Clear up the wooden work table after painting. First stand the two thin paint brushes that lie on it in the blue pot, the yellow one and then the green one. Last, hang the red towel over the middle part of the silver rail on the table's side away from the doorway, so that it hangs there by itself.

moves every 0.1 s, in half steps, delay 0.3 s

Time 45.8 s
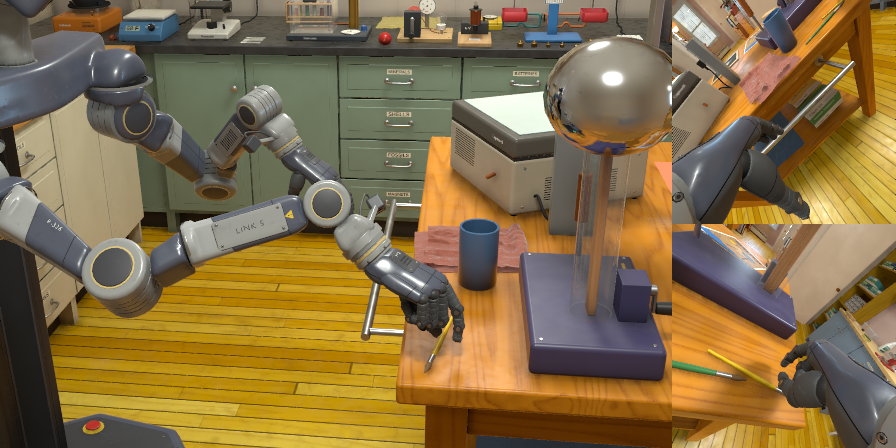C524 R538661521512599494591486461000t520558616i521587626m505533587r491535563l480535559e432635522 L494666638500600500406500534096t515512623i521394624m504394625r487393622l472396602e438665698

hold
hold
hold
hold
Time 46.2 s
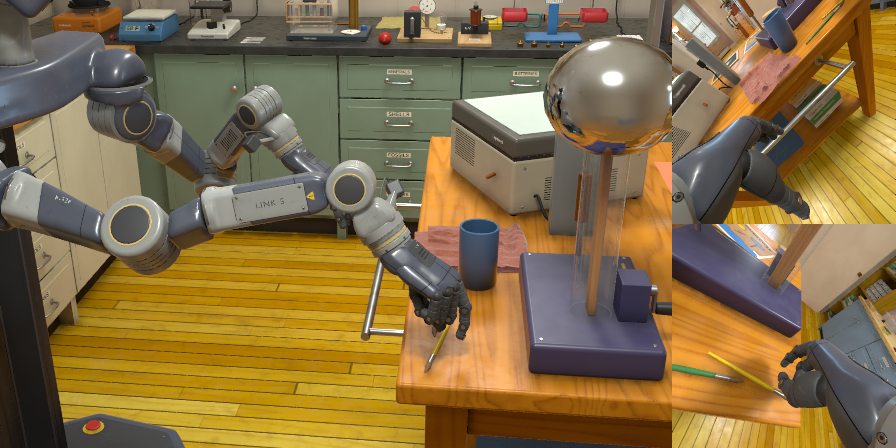C524 R539659521500600500592500462000t520558616i521587626m505533587r491535563l480535559e437624529 L494666638500600500406500534096t515512623i521394624m504394625r487393622l472396602e438665698

hold
R494498497
hold
hold
hold
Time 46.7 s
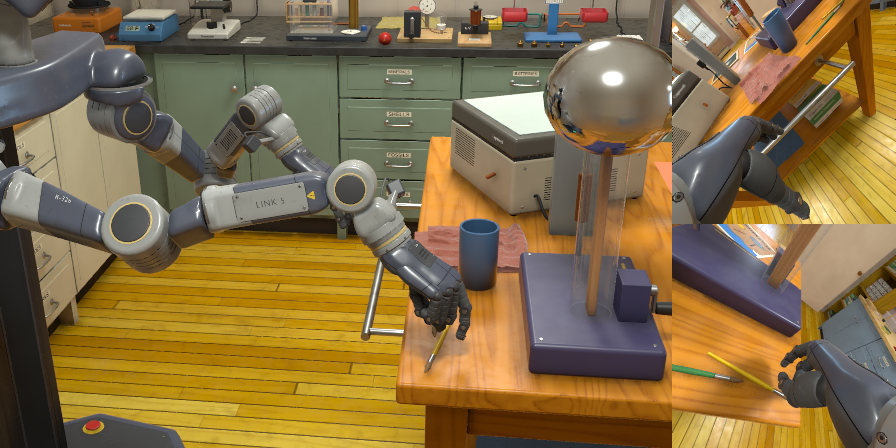C524 R539659520500600500592500462000t520558616i521587626m505533587r491535563l480535559e437624528 L494666638500600500406500534096t515512623i521394624m504394625r487393622l472396602e438665698

Rt498498501i499501500
Rt497484507i498506500m501501498
Rt496464511i496512500m501504494r500501501l500501500
Rt496447509i495515499m501508490r500502500
Rt497449501i496511497m500508491r500504503l500502502
Rt499464496m500506495r499503502l500502501
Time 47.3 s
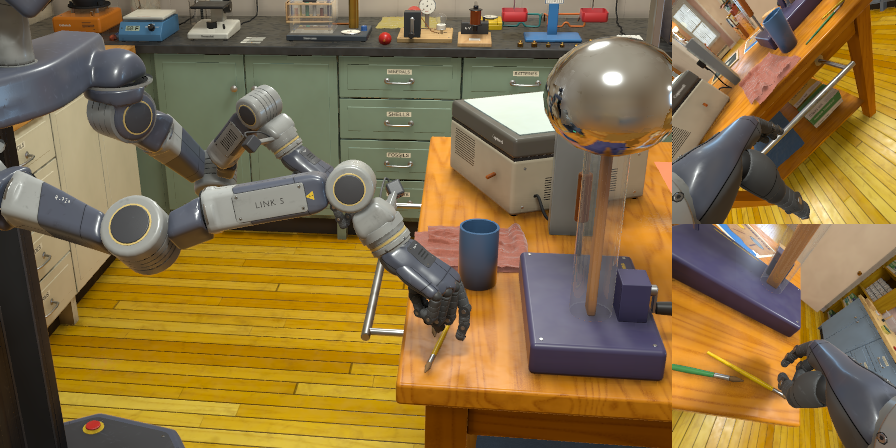C524 R539659520500600500592500462000t519550620i520591626m506534585r491535563l480535559e437624528 L494666638500600500406500534096t515512623i521394624m504394625r487393622l472396602e438665698

Rm500503498r499503502l500502501
hold
Rl500501500
hold
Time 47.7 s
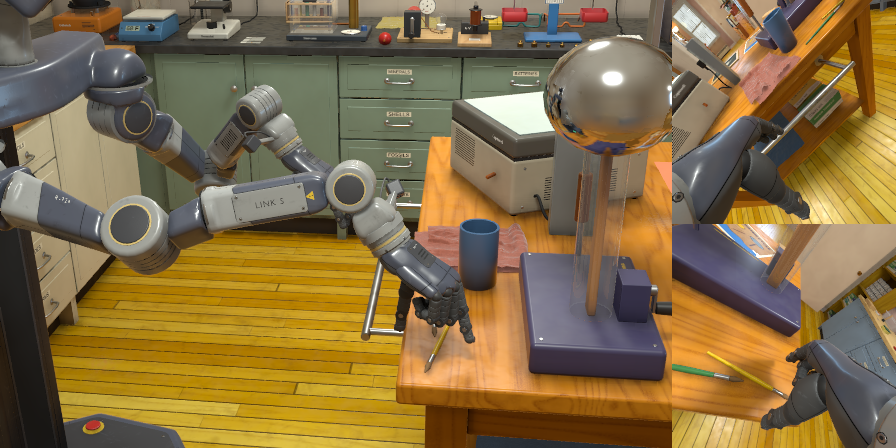C524 R539659520500600500592500462065t516492624i515602625m506543575r490538566l479537560e437624528 L494666638500600500406500534096t515512623i521394624m504394625r487393622l472396602e438665698

R498500500t500507501i500493500l500501499
R498504500t500511501i500489500
R496504501t500514501i500489499
R496506499t500511496i500489489
R496506499t500511489i501488482
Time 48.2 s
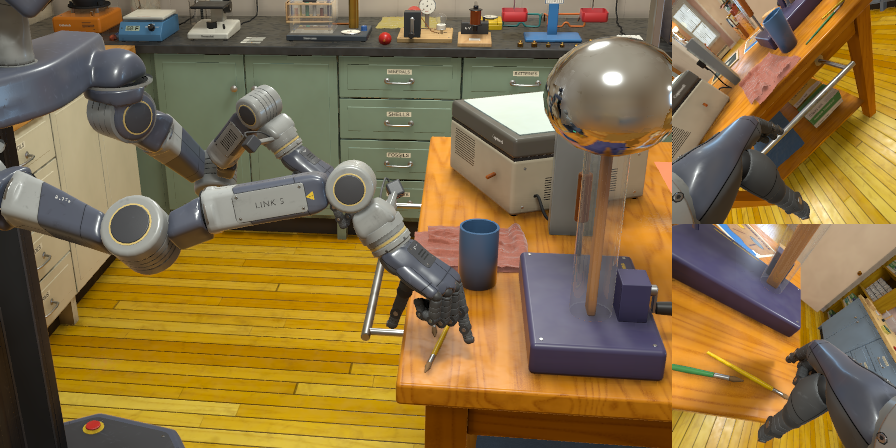C524 R539659520500600500592500462067t516490624i515600625m506544574r490540566l479539560e437624528 L494666638500600500406500534096t515512623i521394624m504394625r487393622l472396602e438665698

R496506499t500512483i501490485
R496506499t500510486i501491493
R498506500t501512493i501490499
R498506500t501510498i501495500
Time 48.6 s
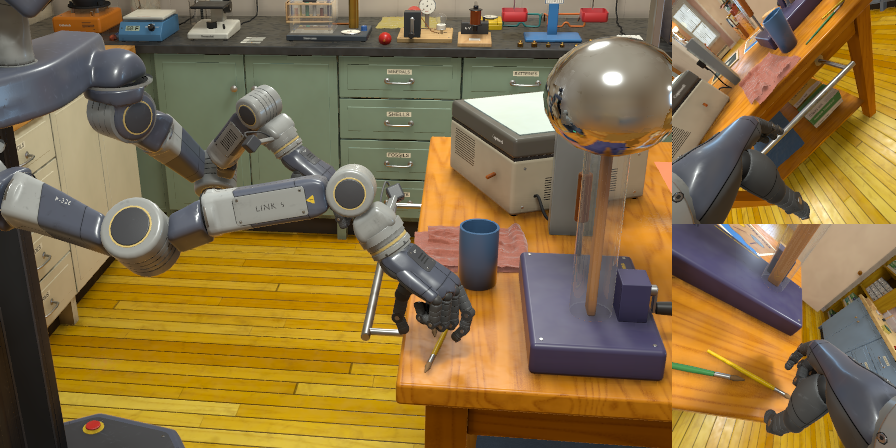C524 R539661520500600500592500462037t516510617i516579611m506544574r490540566l479539560e437625528 L494666638500600500406500534096t515512623i521394624m504394625r487393622l472396602e438665698

R496504499t501509499i501495500
R496504499t499498499i500498499r500500499
R496506499t500499499i501495498m500500498r500501498l500500498
R496508501t500501500i500498500m500499500r500501500l500500499
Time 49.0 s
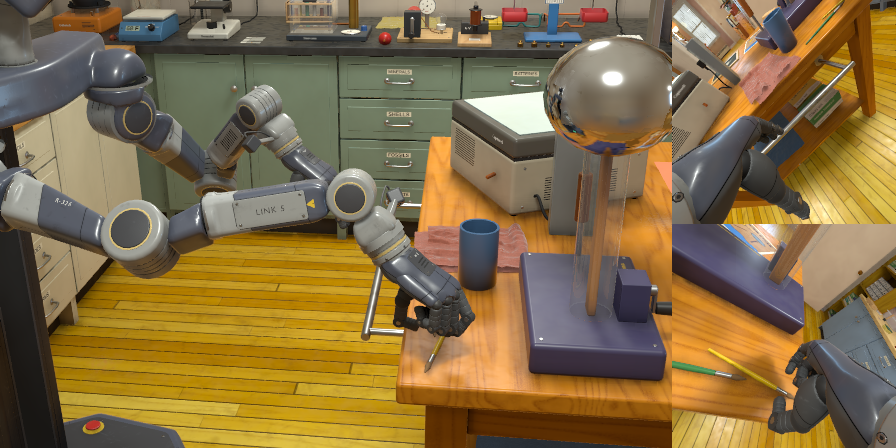C524 R539662520500600500592500462018t517523607i517570608m506544574r490540566l479539560e437626528 L494666638500600500406500534096t515512623i521394624m504394625r487393622l472396602e438665698

R496506499m500500501r500500501l500500501
R498506500t501504500m500500501l500500501
R498506500i500497499m500500499r500500499
R496506499i500500501m500501500r501500500
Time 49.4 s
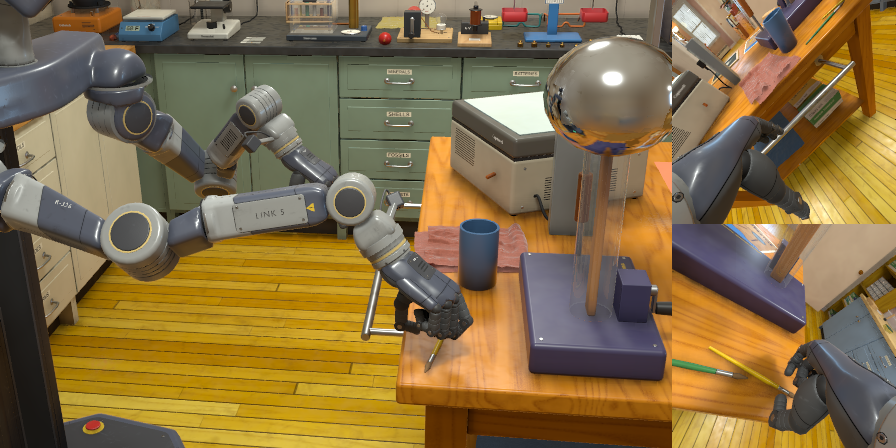C524 R539664520500600500592500462015t517525606i518566607m506543574r490541565l479539559e437627528 L494666638500600500406500534096t515512623i521394624m504394625r487393622l472396602e438665698

R496506499i500501500m500501500r500500501
Rm500500501r500500501
hold
hold
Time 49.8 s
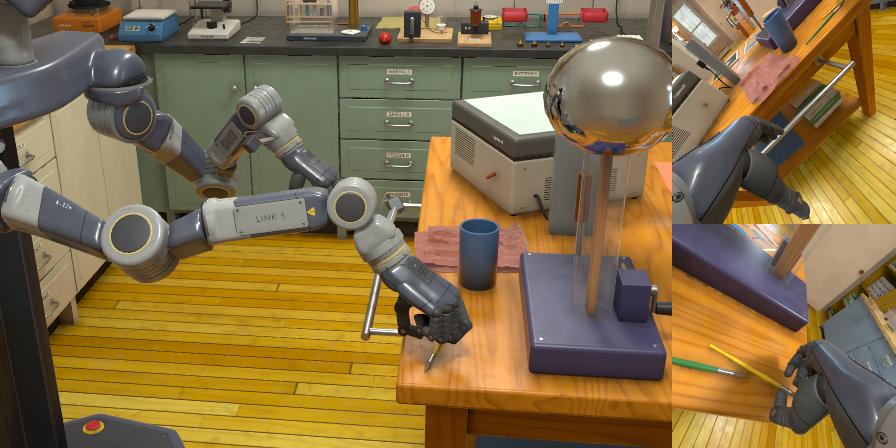C524 R539665520500600500592500462011t518528606i518565607m506543574r490540566l479539560e437628528 L494666638500600500406500534096t515512623i521394624m504394625r487393622l472396602e438665698

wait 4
R498500500500498500500
R500504498
R500508498500496500500
R501508496
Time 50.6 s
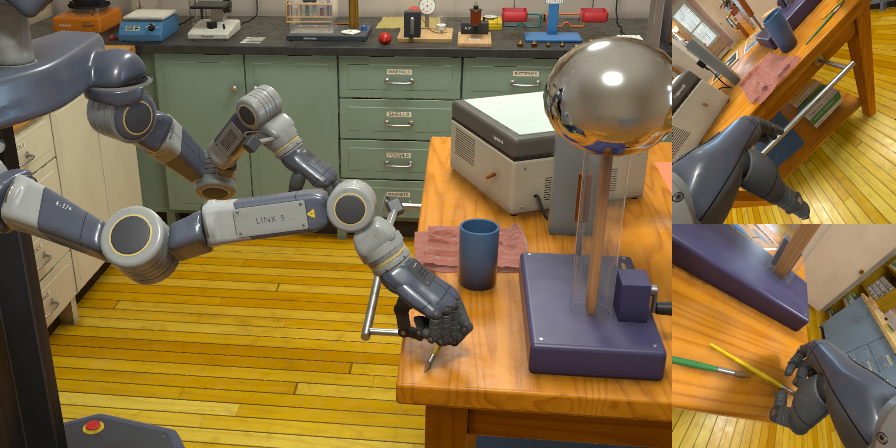C524 R539666520500600499592500462012t518528606i518566607m506543575r490540566l479539560e436628528 L494666638500600500406500534096t515512623i521394624m504394625r487393622l472396602e438665698

R501508496500498500500
R500508498500498498500
R496510499
R496510499
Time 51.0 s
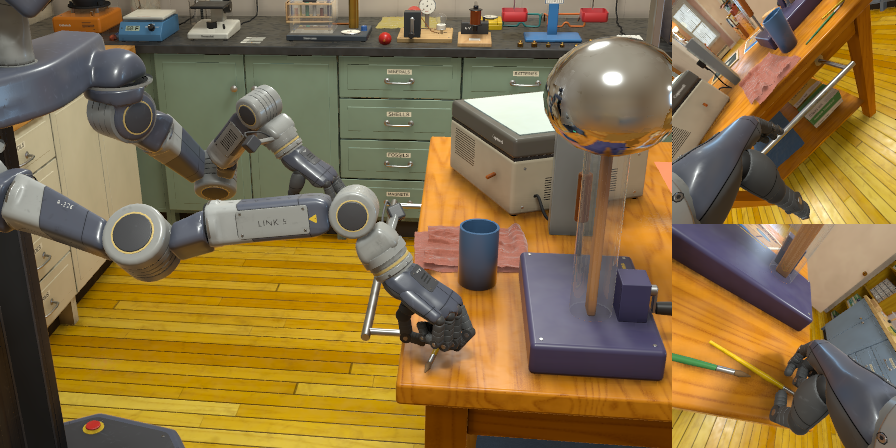C524 R540668520500600499593500464012t518528606i518566607m506543575r490540566l479539560e437627529 L494666638500600500406500534096t515512623i521394624m504394625r487393622l472396602e438665698

R496510499
R496510499
R496510499
R496510499
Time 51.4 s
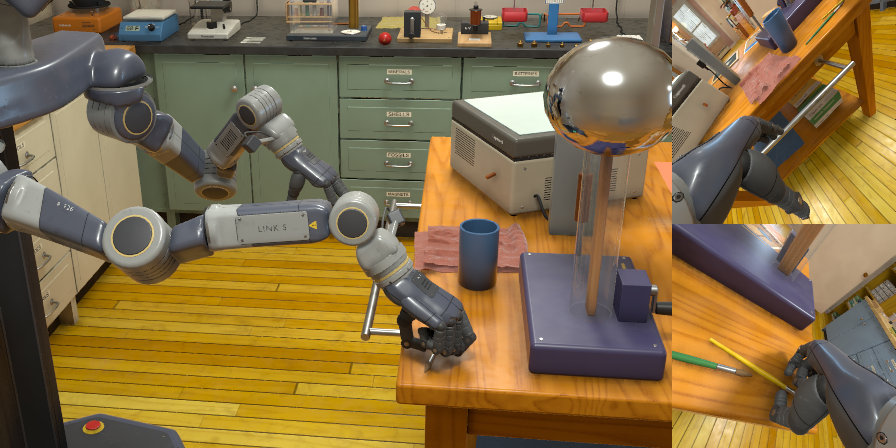C524 R540670520500600500594500465012t518528606i518566607m506543575r490540566l479539560e437629529 L494666638500600500406500534096t515512623i521394624m504394625r487393622l472396602e438665698

R496514499i500500501
R498500500500500500500
hold
R496500499
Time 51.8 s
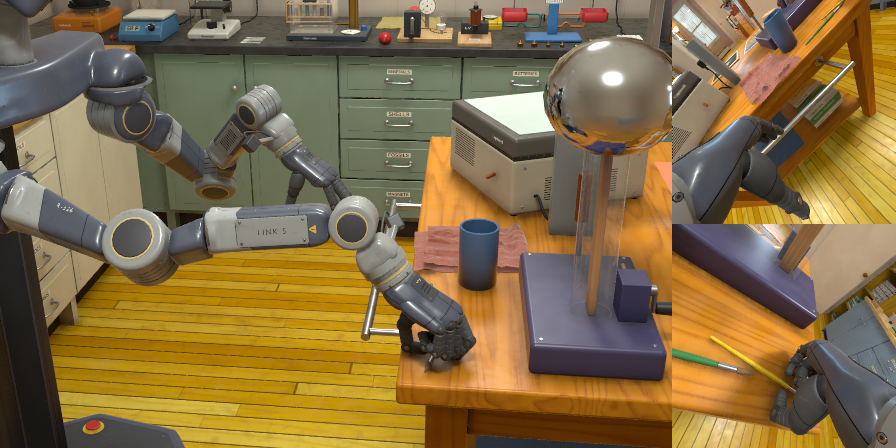C524 R540671519501600499594499465012t518528606i518566607m506543575r490540566l479539560e437629529 L494666638500600500406500534096t515512623i521394624m504394625r487393622l472396602e438665698

Ri499501501
hold
hold
Rt500501500i500500501
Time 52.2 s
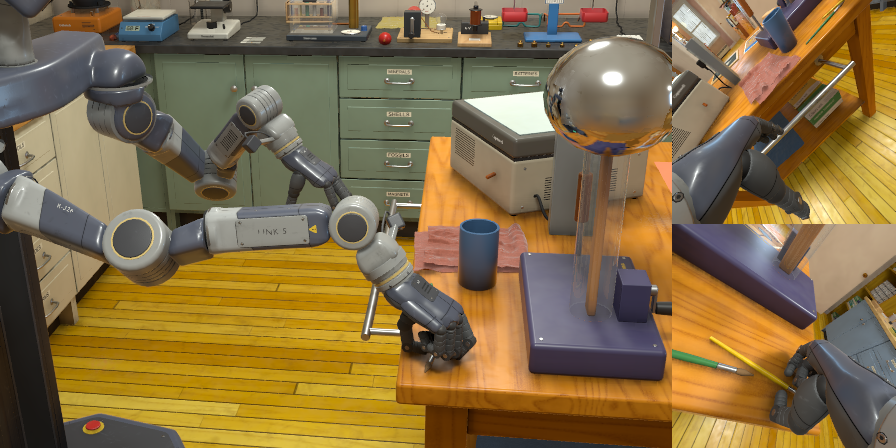C524 R540671520501600499594499465012t518528606i517566607m506543575r490540566l479539560e437630529 L494666638500600500406500534096t515512623i521394624m504394625r487393622l472396602e438665698

R496502499500500502500t500505500i501495500
hold
Ri501495500
Ri500496500
Ri500496501
Rt500502501i500496501
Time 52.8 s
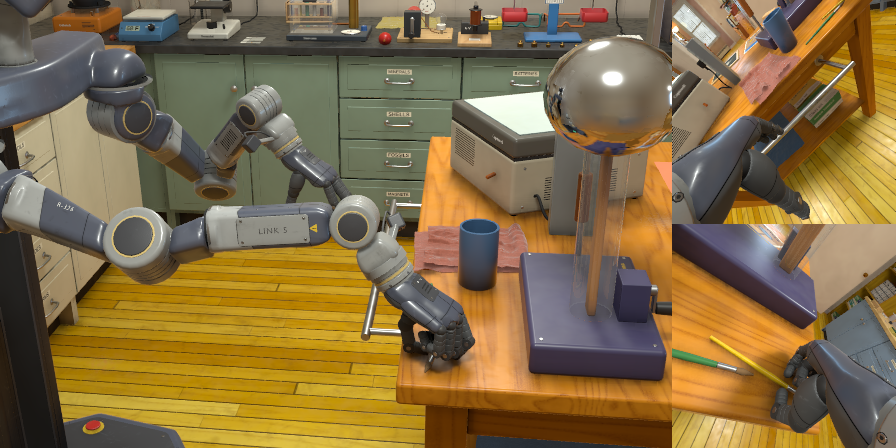C524 R540671519500600499594499465006t518532606i518562607m506543575r490540566l479539560e437629530 L494666638500600500406500534096t515512623i521394624m504394625r487393622l472396602e438665698

R496504501t500503500i500496500
Rt500504500i501495500
hold
Rt500498500i500501500
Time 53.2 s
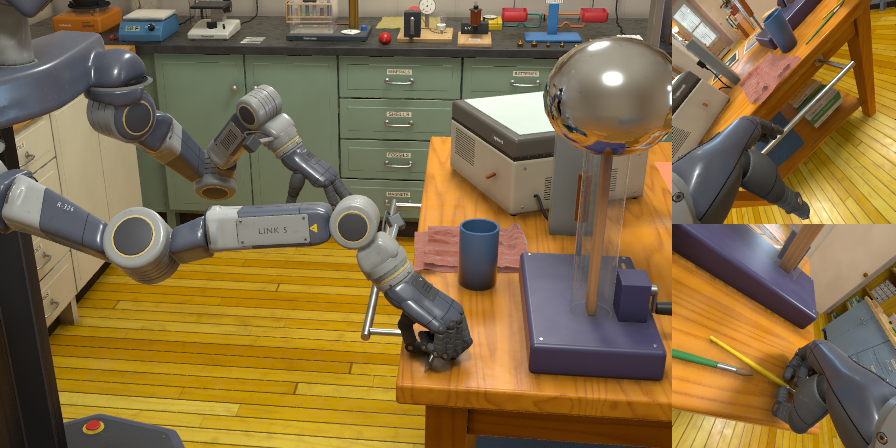C524 R540671519500600499594499465002t518534606i518558608m506543575r490540566l479539560e437629530 L494666638500600500406500534096t515512623i521394624m504394625r487393622l472396602e438665698

R496504501t500501499i500499499m500500499r500500499l500500499
Rt500502498i500497499m500500497r500500497l501500497
Ri500497499
Rt500503499m500500497r500500497l501500497
Rm500500497r500500497
Rm500500497r500500497l500500498
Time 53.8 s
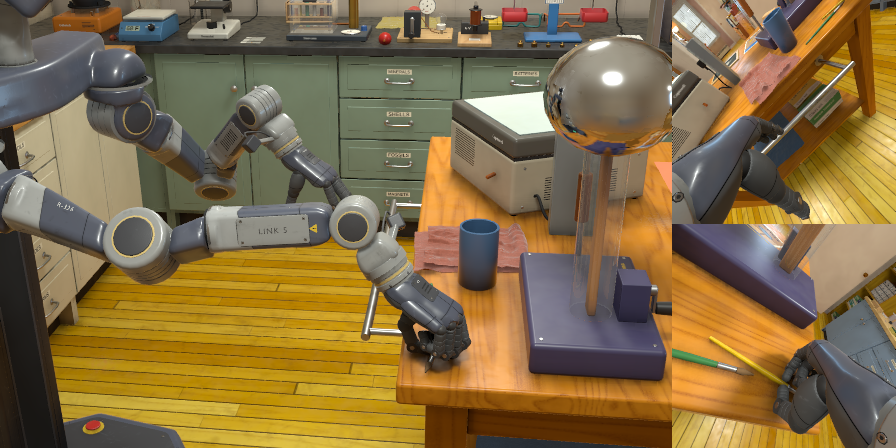C524 R540671519500600499594499465000t518536606i519555607m506543573r490540564l479539558e437629530 L494666638500600500406500534096t515512623i521394624m504394625r487393622l472396602e438665698

Rm500500497r500500497l500500498
R496494499m500500497l500501498
R496484499
R502472502496496497500i501497499m500500497r500501498l500501499
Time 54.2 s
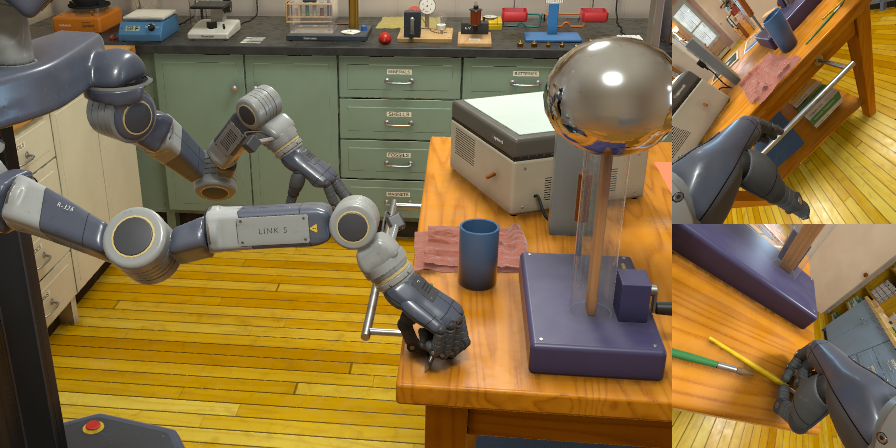C524 R540671519500600499594499465000t517536606i519555607m506544569r490540561l479539555e437629530 L494666638500600500406500534096t515512623i521394624m504394625r487393622l472396602e438665698

R507462505489490496500
R515452509483484495500i501496499m500501498l500501499
R519442509477480492500t501503499r499501499
R520436512473478491500i500496498
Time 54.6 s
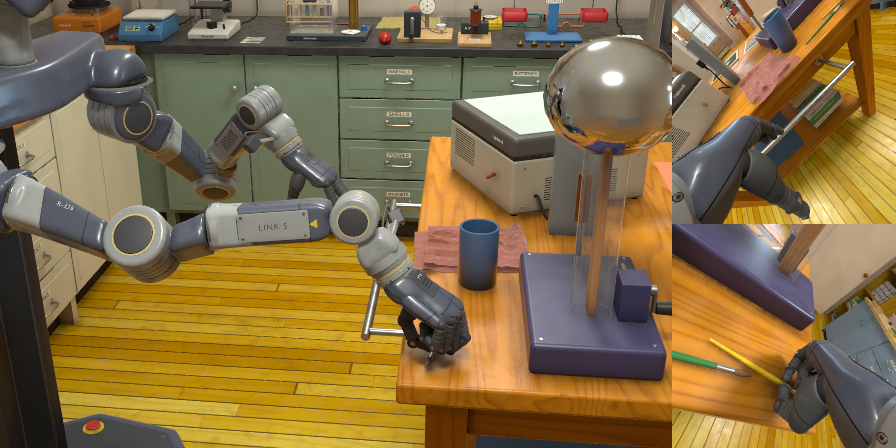C524 R540669519500600498594499466000t518537606i519555607m507544566r490540559l479540553e437628530 L494666638500600500406500534096t515512623i521394624m504394625r487393622l472396602e438665698

R522434514473478491500t501504499r500501499
R521432518473478491500
R519434520473478491500
R518434522474476489500
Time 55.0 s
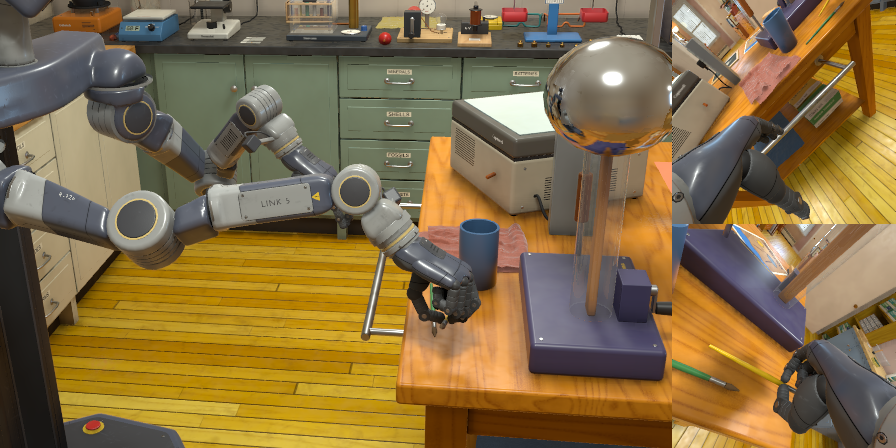C524 R546655521508598480598488483000t518536606i519554608m507545564r490542557l478541552e439621533 L494666638500600500406500534096t515512623i521394624m504394625r487393622l472396602e438665698

R516434523474476489500
R516434525473478491500
R515436527473478491500
R515438529473476491500
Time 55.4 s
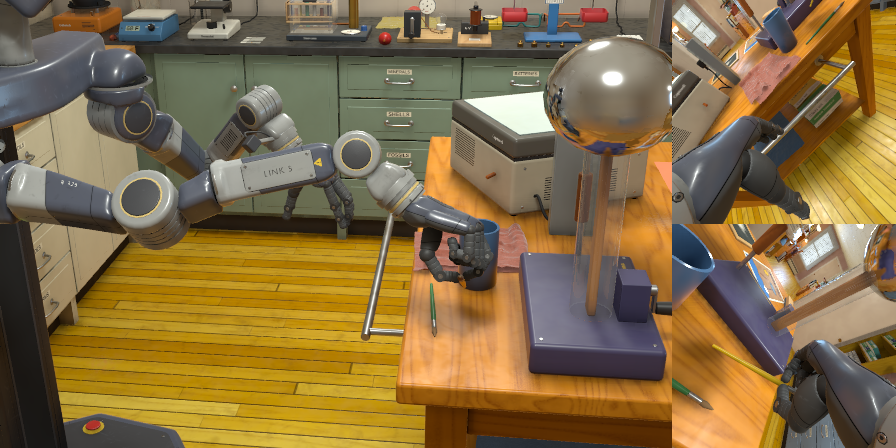C524 R551640525520590462598480504000t518537606i519554608m507545564r490542557l478541552e440616536 L494666638500600500406500534096t515512623i521394624m504394625r487393622l472396602e438665698

R513442531475476491500
R512446537475478491500
R513450539473478491500
R513454541473478491500
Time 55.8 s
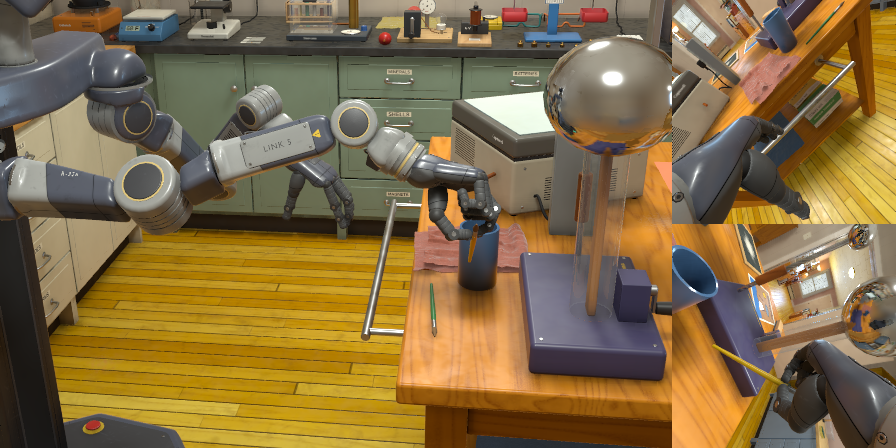C524 R556626531534579449594477526000t518537606i519554608m507545564r490542557l478541552e441611540 L494666638500600500406500534096t515512623i521394624m504394625r487393622l472396602e438665698

R512460545474476489500
R511464549474476489500
R511470553473478491500
R510476555473478491500
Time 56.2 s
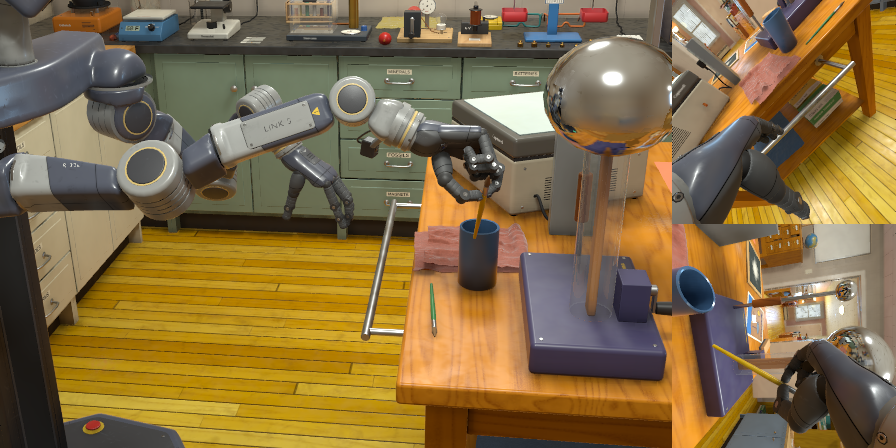C524 R560616539546568442587478543000t518537606i519554608m507545564r490542557l478541552e441609543 L494666638500600500406500534096t515512623i521394624m504394625r487393622l472396602e438665698

R510480559473476491500
R510486559475476491500
R509490561475478491500
R507496562475478491500
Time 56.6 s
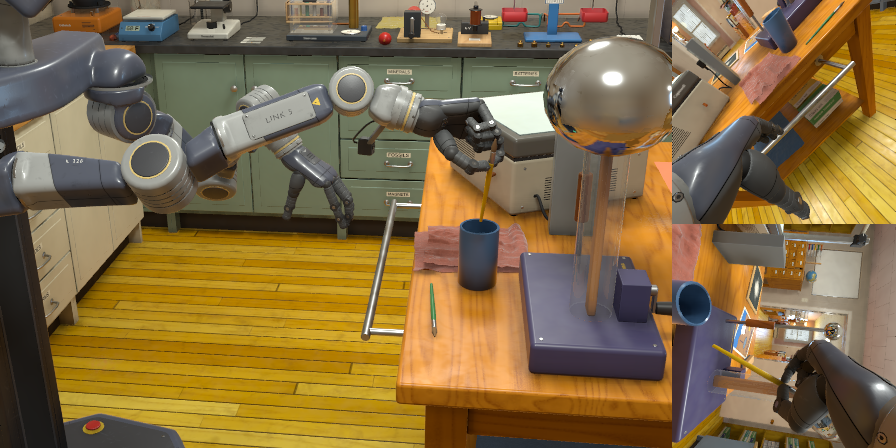C524 R564608551561551439576483562000t518537606i519554608m507545564r490542557l478541552e441608547 L494666638500600500406500534096t515512623i521394624m504394625r487393622l472396602e438665698

R505500562475478491500
R503504549479482492500
R502502535485488493500
R498500520492492497500
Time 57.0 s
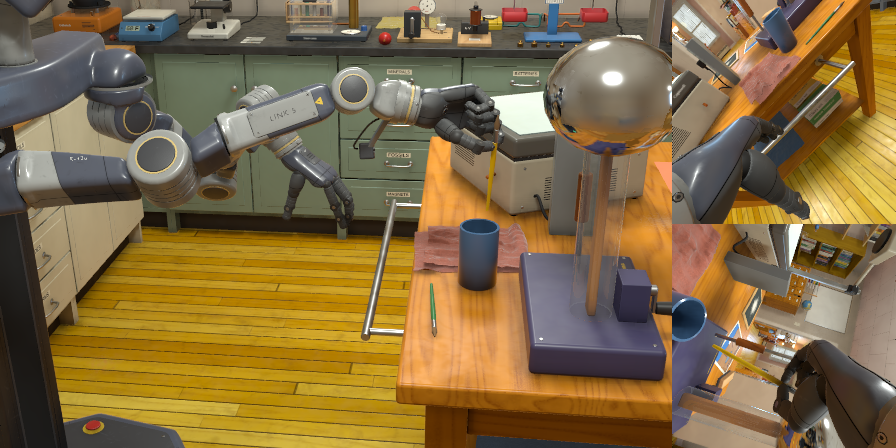C524 R568606567576533443561494579000t518537606i519554608m507545564r490542557l478541552e442609555 L494666638500600500406500534096t515512623i521394624m504394625r487393622l472396602e438665698

R497500508
hold
R494498499500500500500
hold
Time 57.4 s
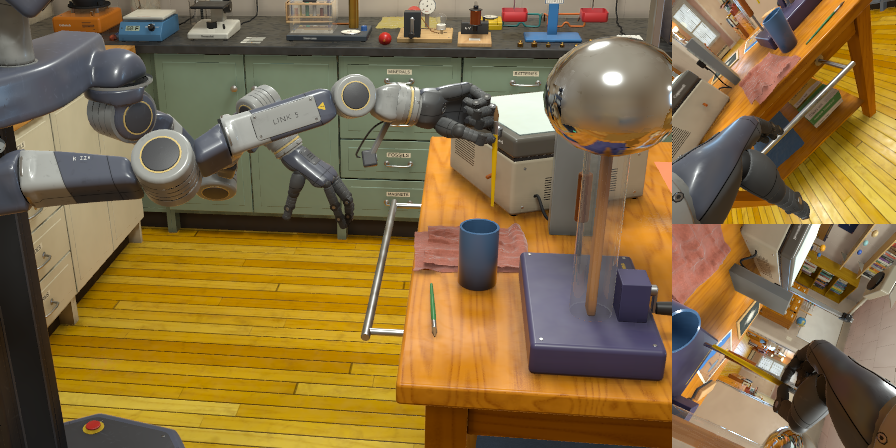C524 R569606574581525447555500584000t518537606i519554608m507545564r490542557l478541552e442610557 L494666638500600500406500534096t515512623i521394624m504394625r487393622l472396602e438665698

hold
hold
hold
R494500497
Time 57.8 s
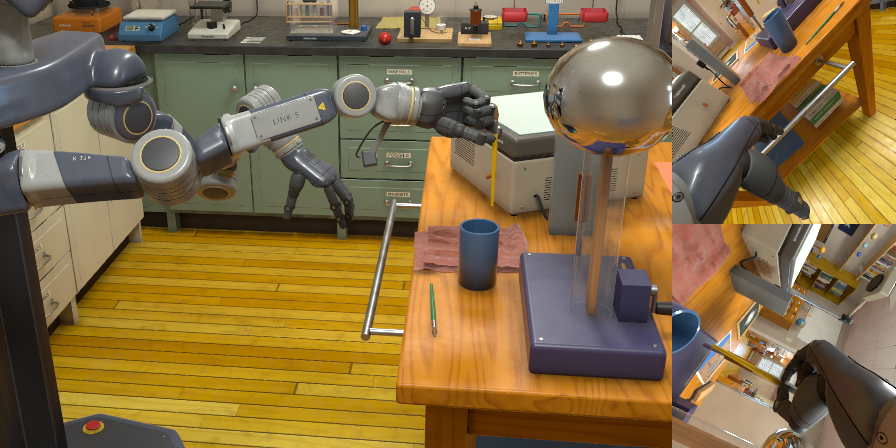C524 R569606574581525447554500584000t518537606i519554608m507545564r490542557l478541552e442610557 L494666638500600500406500534096t515512623i521394624m504394625r487393622l472396602e438665698

R492500497
hold
hold
hold
R491506494503500505500
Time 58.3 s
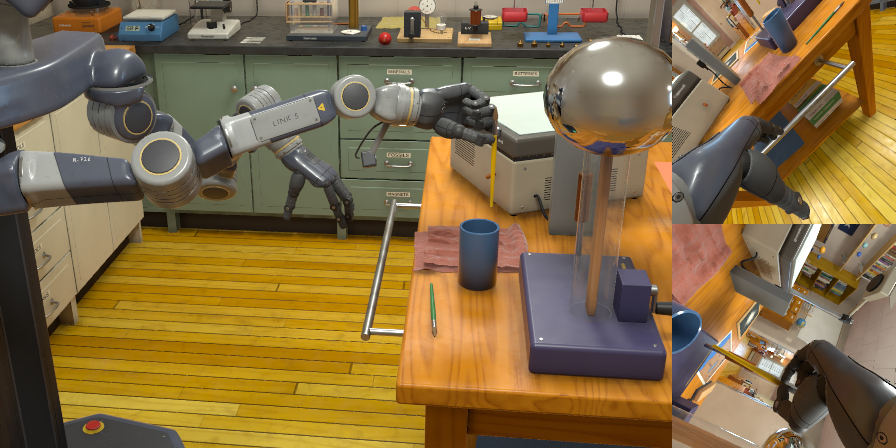C524 R569606574581525447554500584000t518537606i519554608m507545564r490542557l478541552e442611556 L494666638500600500406500534096t515512623i521394624m504394625r487393622l472396602e438665698

R487514492506500509500e501498486
R488520490506498511500
R487520492506498509500
R491530494
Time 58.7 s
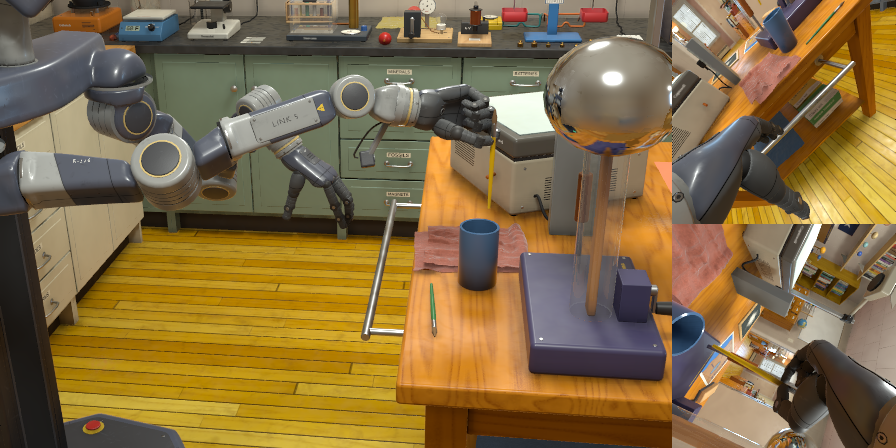C524 R568608573580528448555500584000t518537606i519554608m507545564r490542557l478541552e442611556 L494666638500600500406500534096t515512623i521394624m504394625r487393622l472396602e438665698

R494540499502500502500
R496554501
R493564503
R493570503
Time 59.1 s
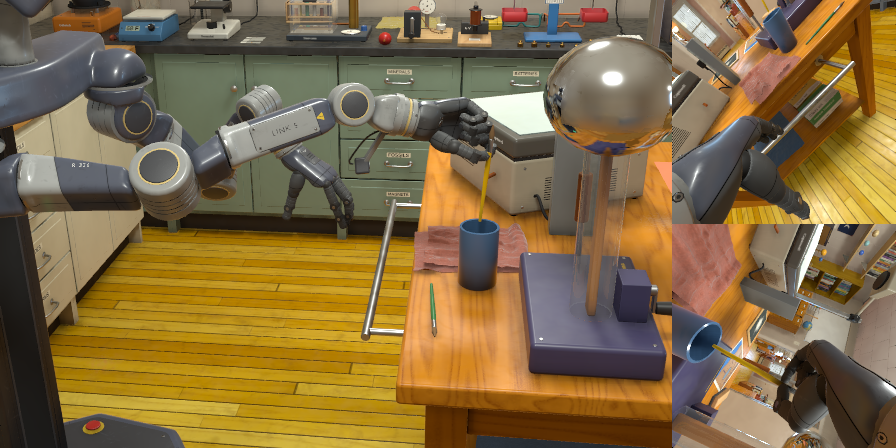C524 R567614572579534449554500584000t518537606i519554608m507545564r490542557l478541552e442613552 L494666638500600500406500534096t515512623i521394624m504394625r487393622l472396602e438665698

R493568503
R496554501
R496538501
R496528501
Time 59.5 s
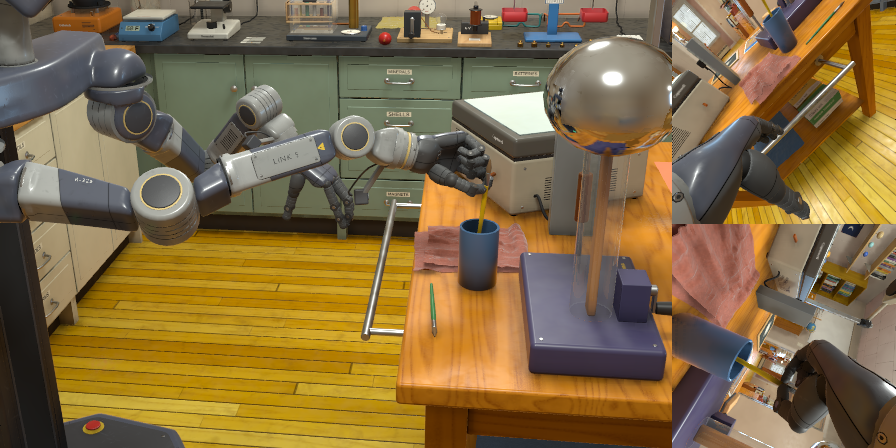C524 R566629573579534449554501584000t518537606i519554608m507545564r490542557l478541552e442622549 L494666638500600500406500534096t515512623i521394624m504394625r487393622l472396602e438665698

R494522501
R494510499
hold
hold
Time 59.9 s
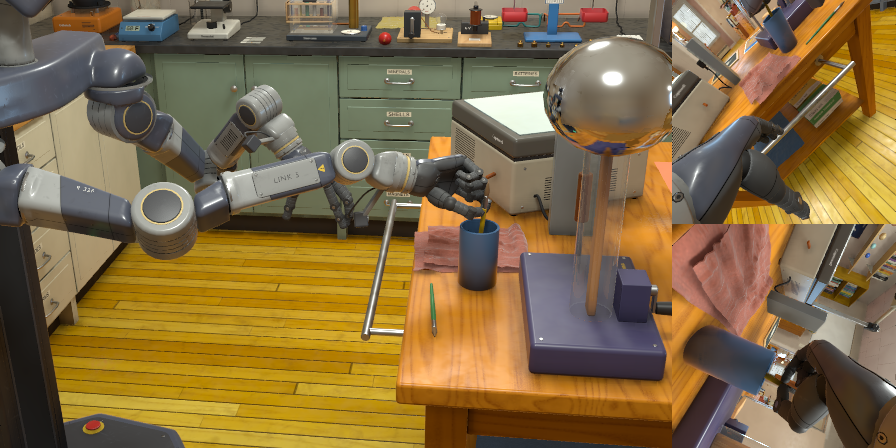C524 R566638573579534449554501584000t518537606i519554608m507545564r490542557l478541552e441628548 L494666638500600500406500534096t515512623i521394624m504394625r487393622l472396602e438665698

hold
hold
hold
R498498500
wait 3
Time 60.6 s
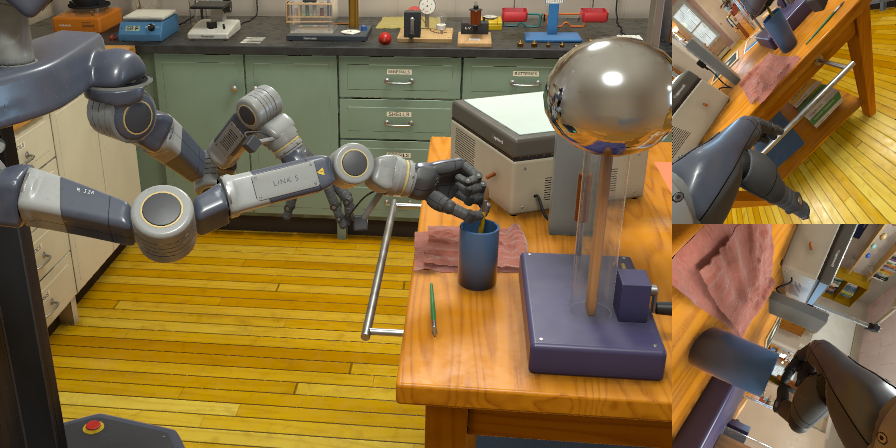C524 R566638573579534449554501584000t518537606i519554608m507545564r490542557l478541552e441628548 L494666638500600500406500534096t515512623i521394624m504394625r487393622l472396602e438665698

R496496499t500502499
Rt500501500i500499500
R494496501t500499500i500501500
R489496502t500498500i500502500
R478490510502502500500t500496501i499504500
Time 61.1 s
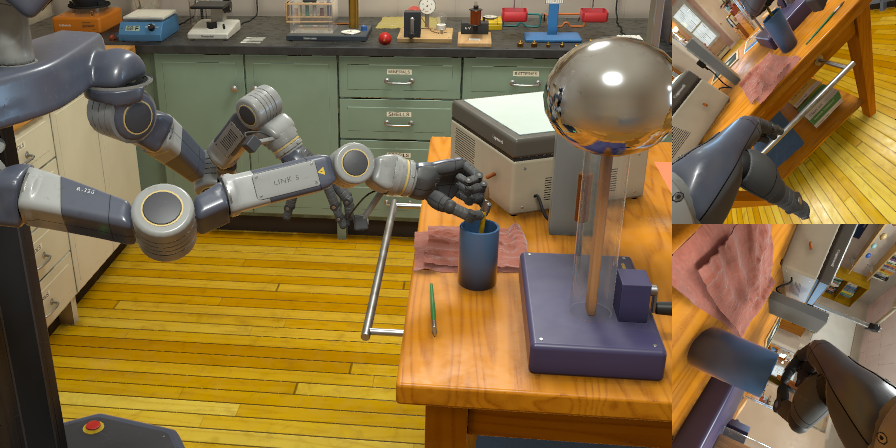C524 R566638573579534449554501584000t518537606i519554608m507545564r490542557l478541552e441628548 L494666638500600500406500534096t515512623i521394624m504394625r487393622l472396602e438665698

R466480520504504501500t500493500i499508500m500500502r500499502l500499501
R464474522511510506500t500493500i499510500m500499505r500498503l500498503
R469474515522518512500m500500506r500499506l501498503
R474478508526522513500m500500506l501499505
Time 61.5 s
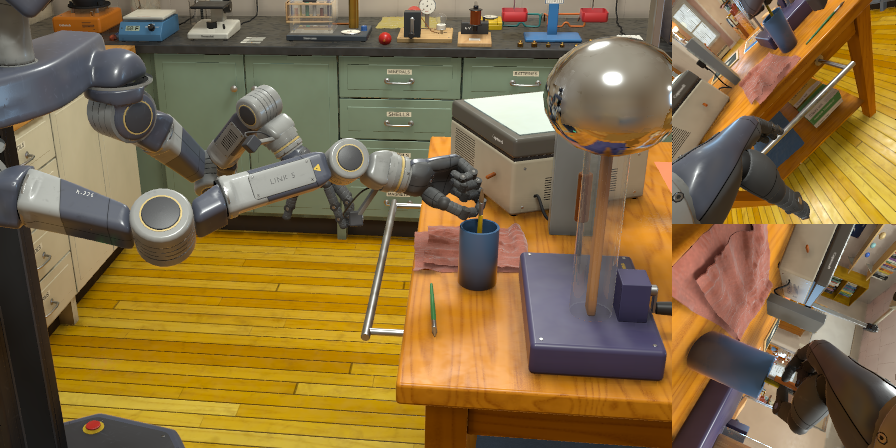C524 R562636576578535449555500584004t518532607i518559608m507545564r490542558l478541552e440630546 L494666638500600500406500534096t515512623i521394624m504394625r487393622l472396602e438665698

R479488494526522513500m500500505r500499503
R479500480526522513500r500500502l500500503
R479508470526522513500m500500502r500500502
R479516458526522513500l500500501
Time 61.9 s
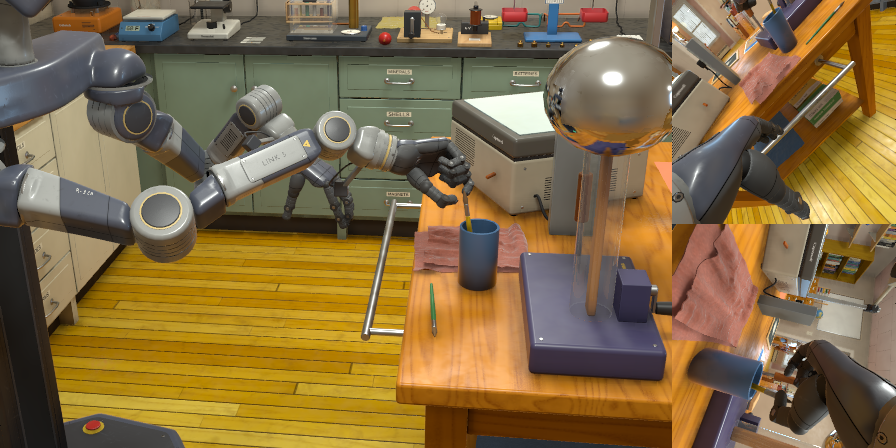C524 R557633578568549446566492575012t518528607i518566608m507544571r490540563l479539557e441629548 L494666638500600500406500534096t515512623i521394624m504394625r487393622l472396602e438665698

R480520452526520513500
R481522450528520513500
R482520454528522513500r500500501
R484520452526522513500e499496484
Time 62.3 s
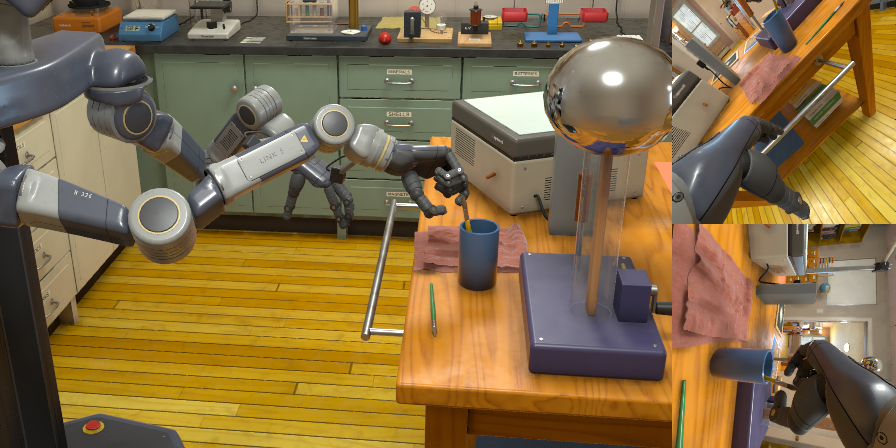C524 R552636571553567448578485561012t518528607i518566608m507544574r490540565l479539559e441629546 L494666638500600500406500534096t515512623i521394624m504394625r487393622l472396602e438665698

R484522452524522512500
R483524450526522515500
R482528452526522515500
R484528454526522513500
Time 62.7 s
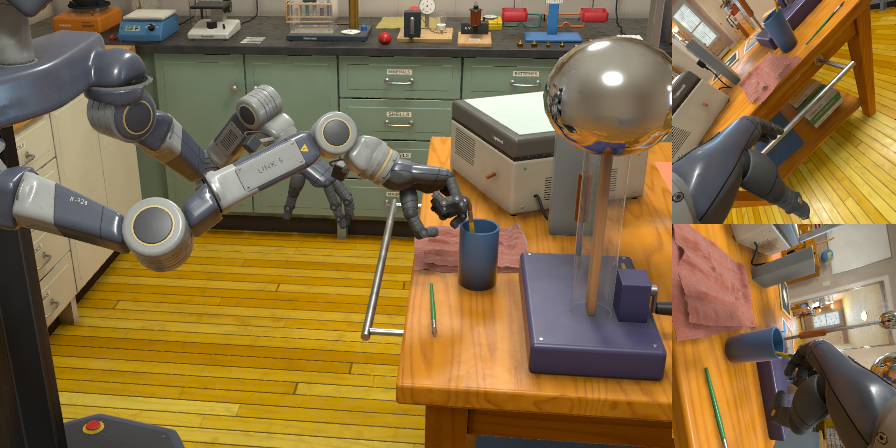C524 R548642559536583457589483541013t518528607i518566608m507544574r491540566l479539559e439630541 L494666638500600500406500534096t515512623i521394624m504394625r487393622l472396602e438665698

R487530461526520513500
R488530467526520513500
R491530472526522513500
R494532479526522513500
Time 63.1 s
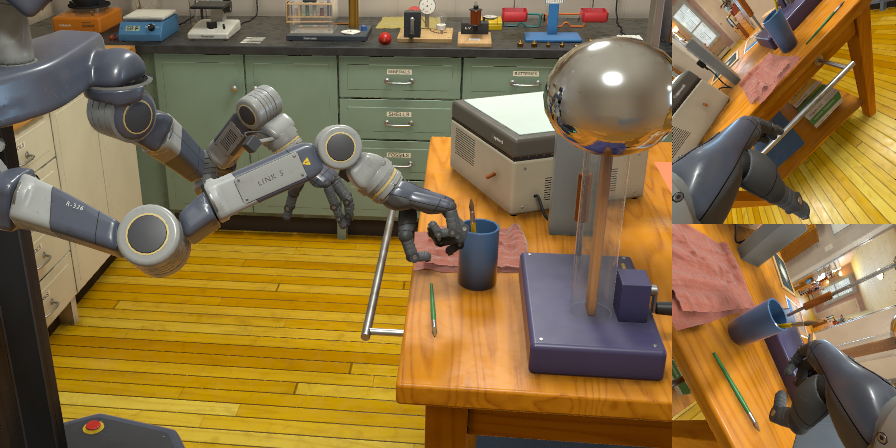C524 R544650550520593470596487523013t518527607i518566608m507544574r491540566l479539559e439631538 L494666638500600500406500534096t515512623i521394624m504394625r487393622l472396602e438665698

R495536483526522513500
R495538485524520512500
R494538487521518510500
R496534491515512507500
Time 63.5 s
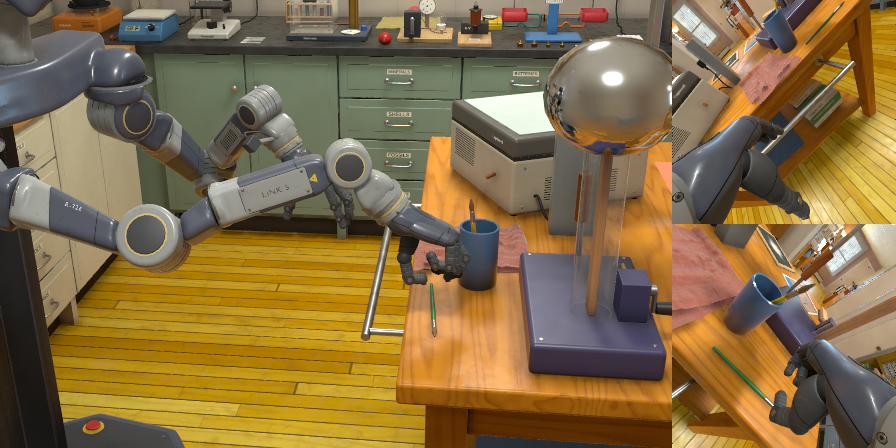C524 R543656546508599486600493507013t518527607i518566608m507544574r491540566l479539559e439630538 L494666638500600500406500534096t515512623i521394624m504394625r487393622l472396602e438665698

R497528493508506503500
R496516497
hold
hold
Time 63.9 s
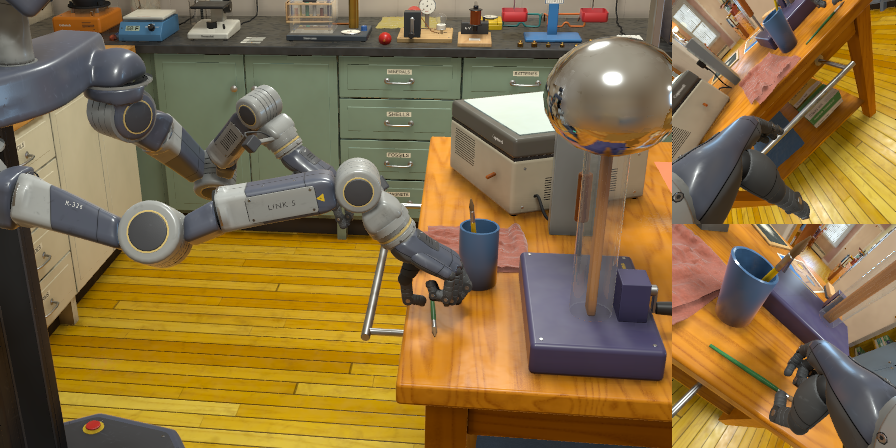C524 R542665544500600499600500494013t518527607i518566608m507544574r491540566l479539559e439629540 L494666638500600500406500534096t515512623i521394624m504394625r487393622l472396602e438665698

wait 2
R498502498
R498508498
R498510500500502500500
R498510500
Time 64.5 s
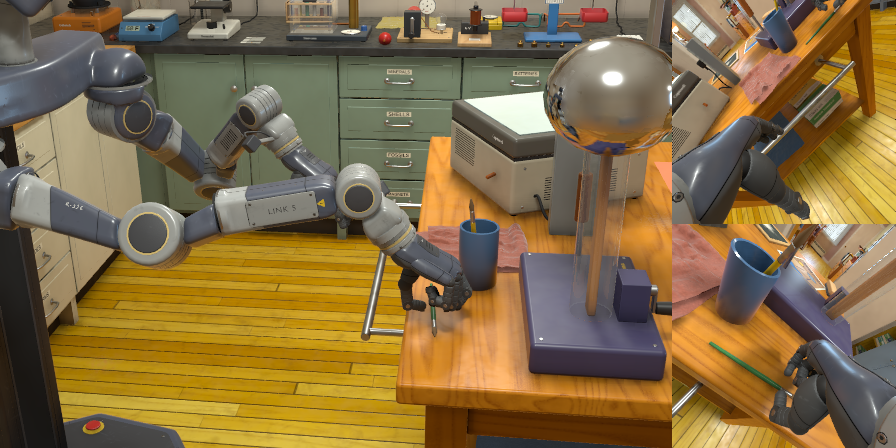C524 R542666544500600499600500494013t518527607i518566608m507544574r491540566l479539559e439630540 L494666638500600500406500534096t515512623i521394624m504394625r487393622l472396602e438665698

R498508498
R498508498
R496508499
R496510499
